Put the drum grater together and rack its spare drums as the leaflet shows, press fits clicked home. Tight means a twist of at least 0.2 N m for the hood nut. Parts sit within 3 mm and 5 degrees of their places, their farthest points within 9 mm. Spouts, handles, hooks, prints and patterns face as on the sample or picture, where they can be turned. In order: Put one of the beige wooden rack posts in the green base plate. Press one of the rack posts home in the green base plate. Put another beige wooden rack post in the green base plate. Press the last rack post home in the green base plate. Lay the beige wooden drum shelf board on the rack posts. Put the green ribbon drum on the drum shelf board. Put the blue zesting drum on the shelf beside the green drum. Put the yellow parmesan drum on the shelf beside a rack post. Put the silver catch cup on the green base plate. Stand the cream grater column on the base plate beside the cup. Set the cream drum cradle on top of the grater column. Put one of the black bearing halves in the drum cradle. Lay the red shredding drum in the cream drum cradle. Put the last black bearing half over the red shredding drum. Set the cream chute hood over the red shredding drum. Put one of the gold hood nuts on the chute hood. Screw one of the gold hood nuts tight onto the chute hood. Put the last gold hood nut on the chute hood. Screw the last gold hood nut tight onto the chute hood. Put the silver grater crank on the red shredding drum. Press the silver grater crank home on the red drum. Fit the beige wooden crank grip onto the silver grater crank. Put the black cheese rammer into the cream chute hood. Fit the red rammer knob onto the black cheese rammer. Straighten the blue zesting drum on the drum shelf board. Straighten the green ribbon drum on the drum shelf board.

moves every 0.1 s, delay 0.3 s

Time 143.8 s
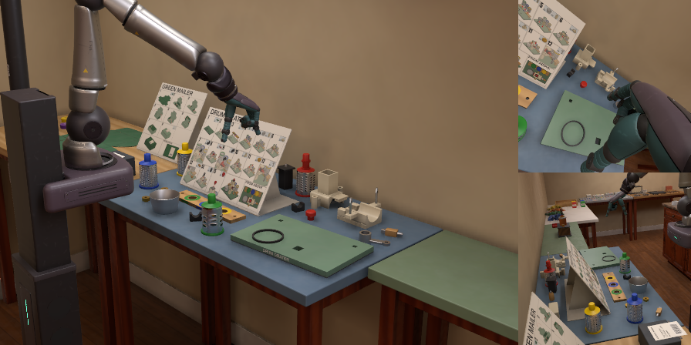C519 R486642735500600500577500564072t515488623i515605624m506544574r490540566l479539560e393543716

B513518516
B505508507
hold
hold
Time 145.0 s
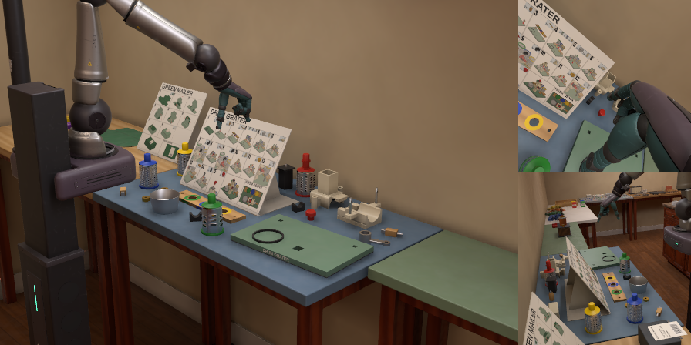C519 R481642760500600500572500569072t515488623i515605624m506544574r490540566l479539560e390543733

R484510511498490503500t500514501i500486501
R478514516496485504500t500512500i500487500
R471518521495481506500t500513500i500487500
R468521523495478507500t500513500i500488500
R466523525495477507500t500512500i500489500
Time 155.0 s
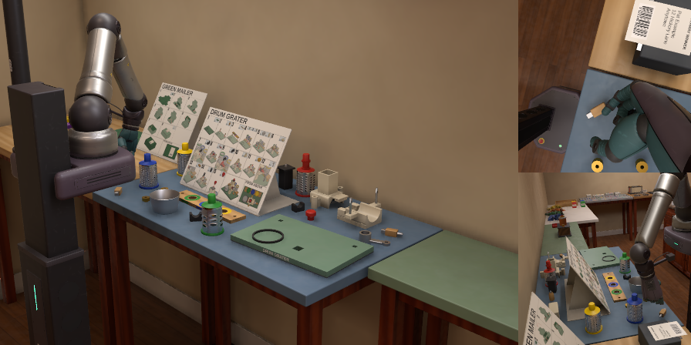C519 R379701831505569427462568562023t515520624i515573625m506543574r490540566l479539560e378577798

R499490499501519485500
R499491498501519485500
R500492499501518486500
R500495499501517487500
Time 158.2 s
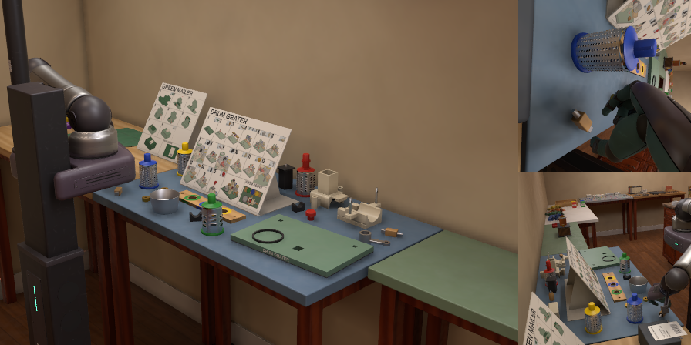C519 R377712831486581443599514495023t515520624i515573625m506543574r490540566l479539560e327613794

R499507499501499500500t501519496i502481496m500500498r500500498l500500498
R499513499t501507499i501493499m500500499r500500499l500500499
R498518499t502520494i503481494m500500498r500500498l501500498
R499520499500499500500t500491502i499509502m500500501r500500501l501500501
R499520499
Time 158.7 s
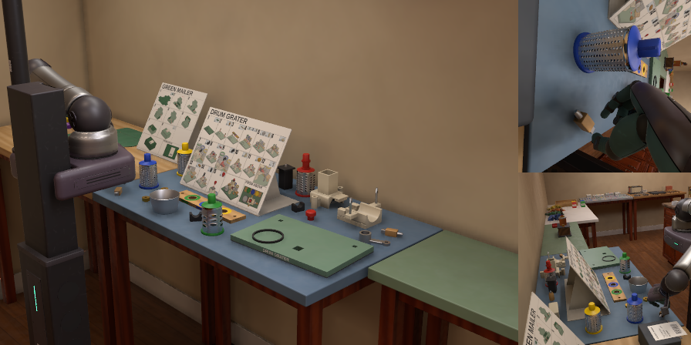C519 R377714831486581443599514496005t515532622i516561623m506543573r490540565l478539559e327614794

R500516499
R500517499i498517504
Ri498521506
Ri497525506
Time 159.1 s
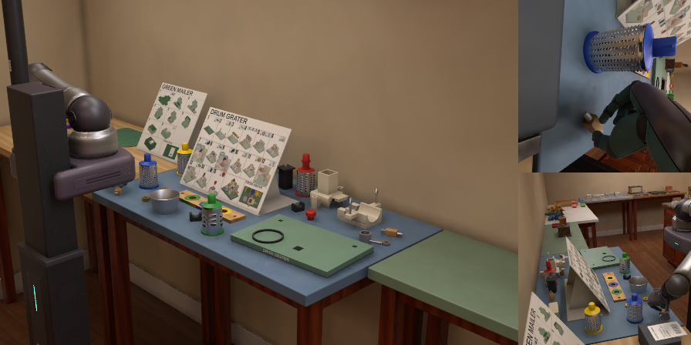C519 R377718831487581443599513497009t515525624i517555621m506543574r490540566l479539559e327617795

Ri497528507
R499516499i497531506
Ri497534506
Ri497535505
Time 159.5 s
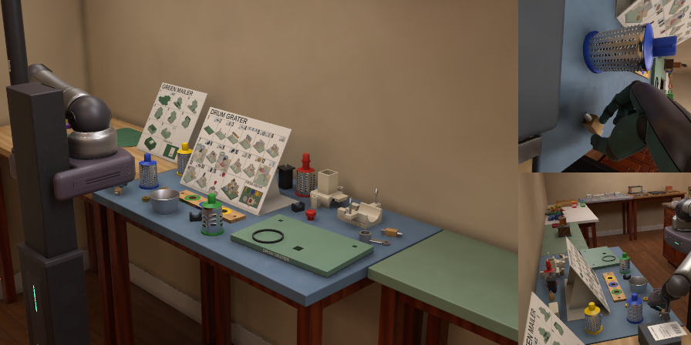C519 R377718831488581443599512497011t515524624i517556620m506543574r490540566l479539560e327618796

R500516498i498536505
R499514498i498537504
R498511498i498538504
R496508498i499539503
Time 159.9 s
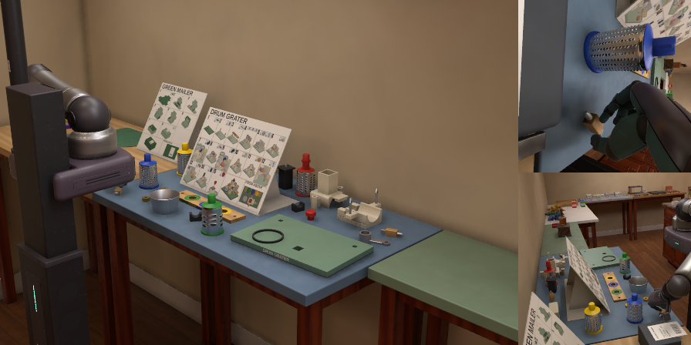C519 R376718831488581443599512497012t515524624i516558621m506543574r490540566l479539560e327618795

R496504497i499537503
R496492497i500495500e494495494
R496484498i500478500e495491494
R499484498i500477500
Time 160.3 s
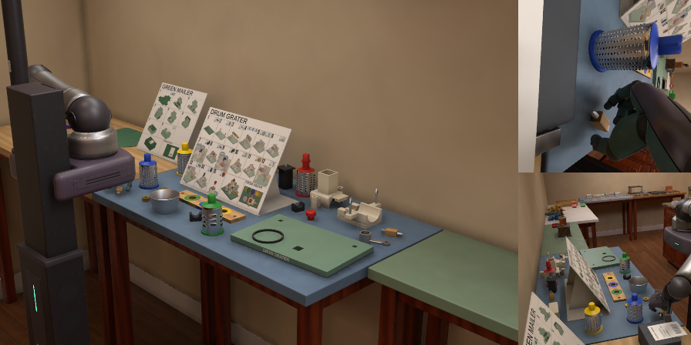C519 R375721832487581443599513497031t515523624i515595625m506543574r490540566l479539560e327618795

R503486499i501487499
R505488499
R505491499
hold
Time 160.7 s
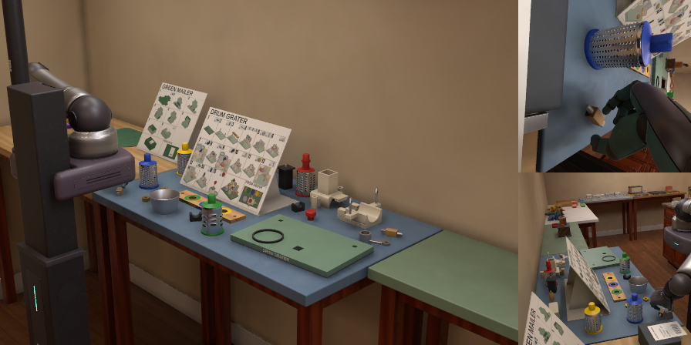C519 R374716831487581443599514497020t515523624i515572626m506543574r490540566l479539560e326615793

hold
hold
hold
R501500499500499500500t500496500i500503500
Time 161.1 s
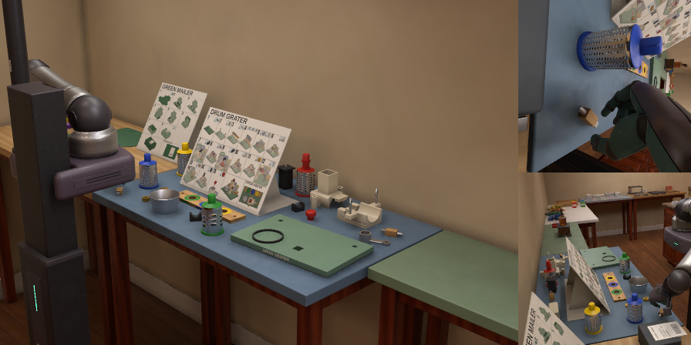C519 R376713831487581443599514497018t515524624i515571625m506543574r490540566l479539560e326614793

R502501499500498500500
R503502499500497500500
R504503498500496500500
R505504498500495499500
R505504498500495499500
R504505499501496500500
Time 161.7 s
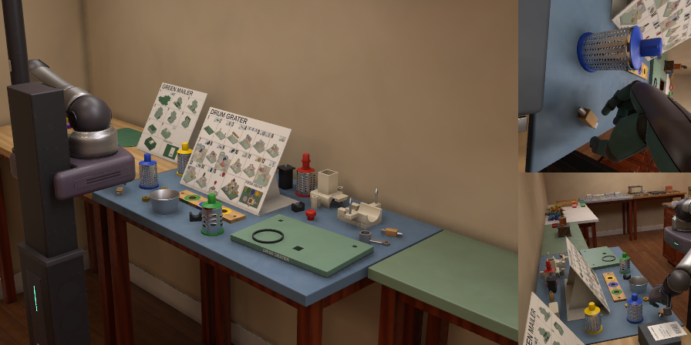C519 R376714831488581443599514499024t515520624i515574625m506543574r490540566l479539560e326614793

R502505499501497500500
R501506499
R500507499
R500507499500500500500
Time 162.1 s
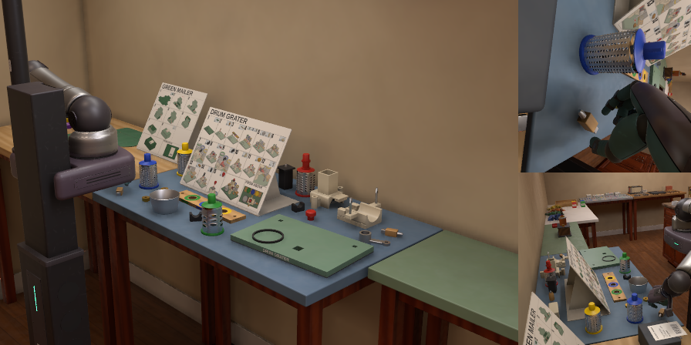C519 R378715831491581442599513504024t515520624i515574625m506543574r490540566l479539560e325615793

R501507499
R501507499
R501507499
R500507499
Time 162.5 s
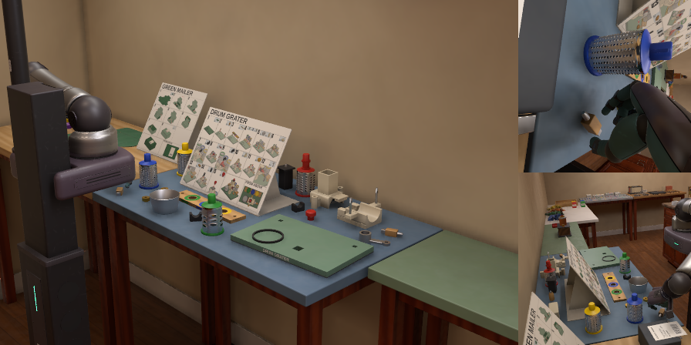C519 R378718831492581442599513505024t515520624i515574625m506543574r490540566l479539560e325616793

R500507499
R500506498
R501505499
R501503499
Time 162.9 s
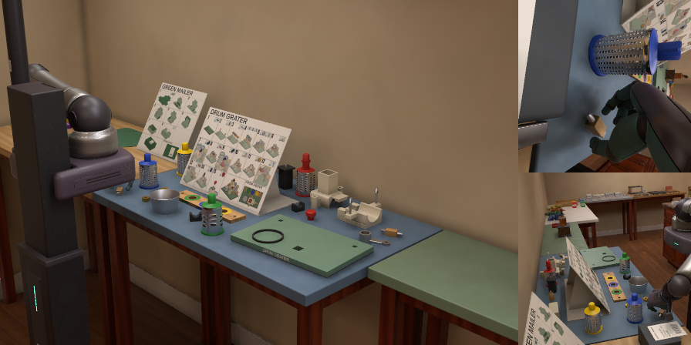C519 R378720831492581442599513505024t515520624i515574625m506543574r490540566l479539560e325618794

hold
R500501499
hold
hold
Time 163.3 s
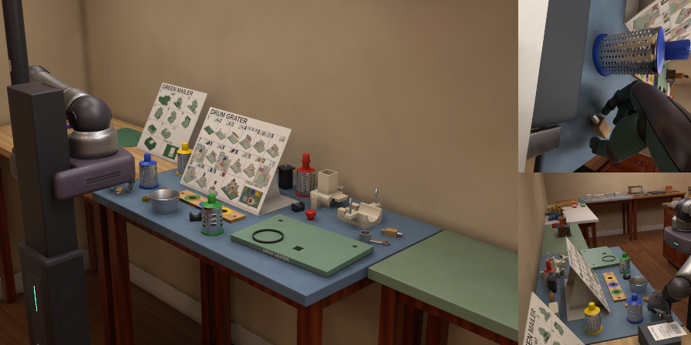C519 R378722831492581442599513505024t515520624i515573625m506543574r490540566l479539560e326619794

Rt500505500i500496500
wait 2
Rt499504500i500495500
hold
Rt500503500i501495500
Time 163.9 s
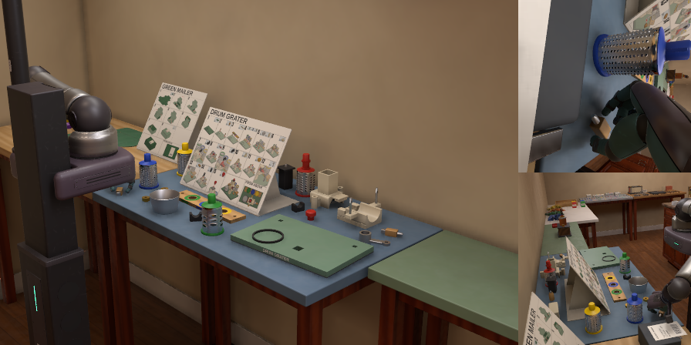C519 R378722831492581442599513505019t515524624i515571625m506543574r490540566l479539560e326619794

Rt500503500i500495500
Rt500503500i500495500
Rt500503500i500495500
Rt500504500i501494500
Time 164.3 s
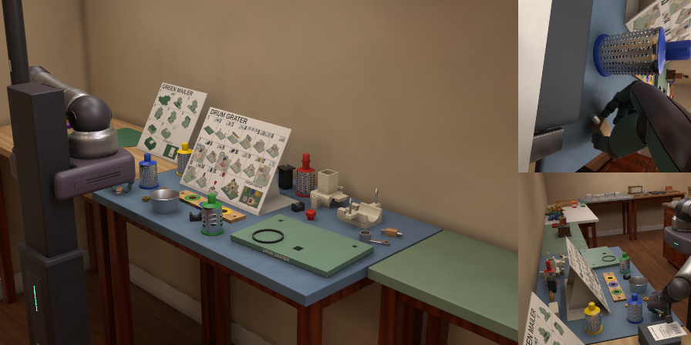C519 R378722831492581442599513505013t515527624i515568625m506543574r490540566l479539560e326619794

Ri501494500
Rt500499500i500498499
Rt500505499i501493498m500500499r500500499l500500499
Rt501511497i502489496m500500497r500500497l500500497
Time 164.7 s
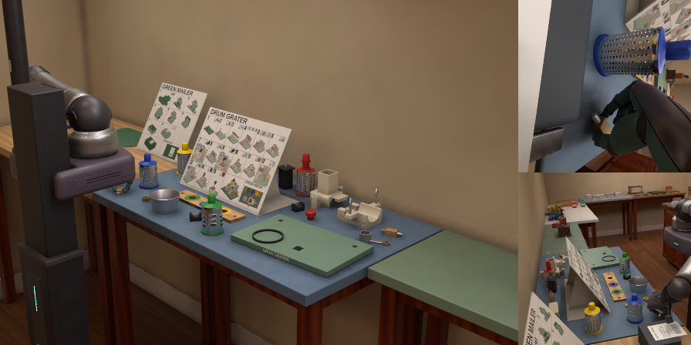C519 R378722831492581442599513505008t515530624i515563626m506543574r490540566l479539560e326619794

Rt501511497i501491497
Rt501506498i501495498m500500497r500500497l501500497
Ri501495499m500500497r500500497l501500498
Rm500500497l500500498
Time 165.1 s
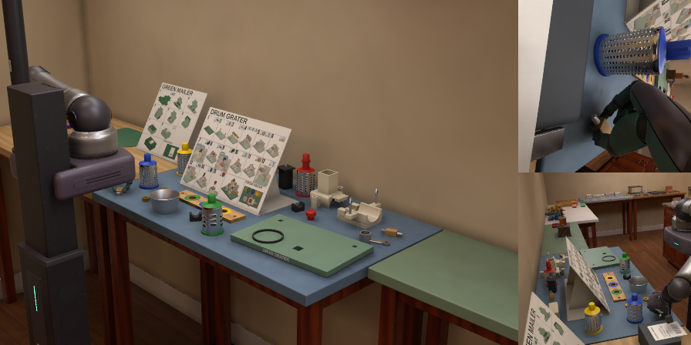C519 R378722831492581442599513505007t515531624i515561625m506543572r490540563l479539557e326619794

R500497499m500500497r500500497l500500498
R501494499m500500497r500501498l500501498
R504487496501500500500
R510479493503501499500m500501498r499501499
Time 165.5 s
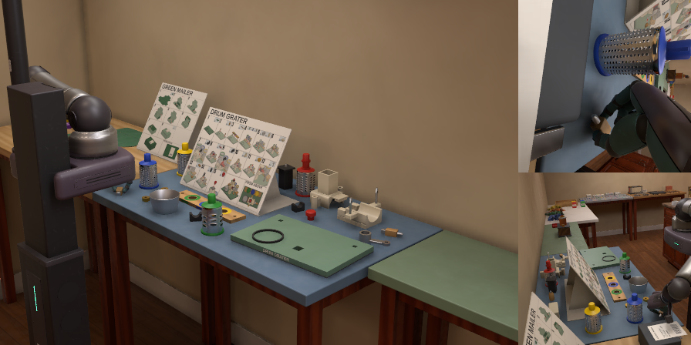C519 R378722831492581442599513505007t515530624i516562625m506544568r490540560l479539555e326619794

R521472486507503498500r499501499l500501499
R533468479511505496500e491472484
R544467473515506495500
R551468468517507493500
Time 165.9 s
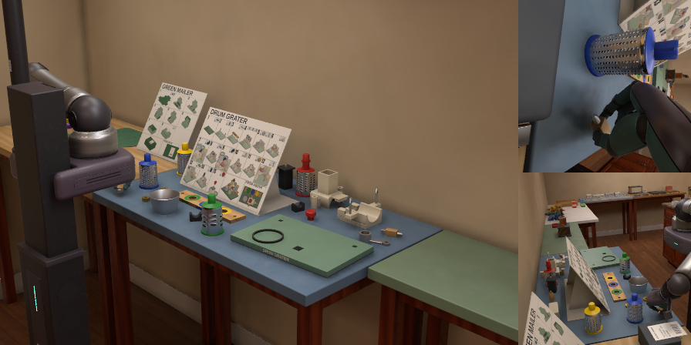C519 R381717830492583445599512504008t515531624i516562626m507544566r490541559l479541553e325614793

R555469466519508493500
R556470464519508493500
R557473464519508493500t501506499
R558477464519508492500r500501499
